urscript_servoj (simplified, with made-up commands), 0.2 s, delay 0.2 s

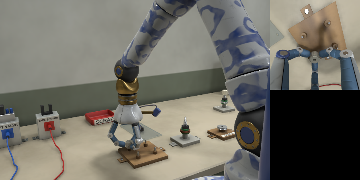R joints 3 26 18 115 -13 41 -101, 462 87 25, 1 0 -100, -56 83 -1, 26, tips 0 -22 132, 18 10 132, -17 9 132. Torso joints 499. Base. Camera -187 387 379, 87 -44 -23, -45 -89 -3
servoj([0.0547, 0.4461, 0.3225, 2.0138, -0.2195, 0.7070, -1.7579])
rq_move(209)
set_thumb([0.000, -0.022, 0.132])
set_index([0.018, 0.010, 0.132])
set_middle([-0.017, 0.009, 0.132])
set_torso([0.499])
set_base([0.000, 0.000, 0.0000])

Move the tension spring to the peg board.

servoj([0.0617, 0.4257, 0.3304, 2.0082, -0.2090, 0.7318, -1.7666])
rq_move(201)
set_index([0.020, 0.011, 0.132])
set_middle([-0.020, 0.011, 0.132])
